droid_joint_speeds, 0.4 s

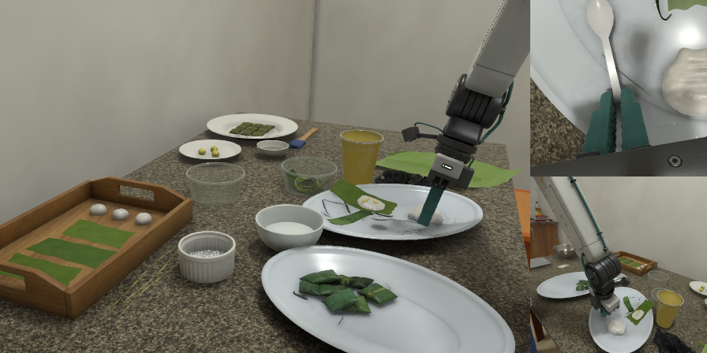R joints 63 35 115 28 39 -84, 527 -459 38, 23 21 -95, -2 -98 -22, 7. Camera 509 451 446, 32 -88 -36, -94 -35 3

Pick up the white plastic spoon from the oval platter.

[-0.36, -0.40, 0.14, -0.50, 0.08, 1.13, 0.96]
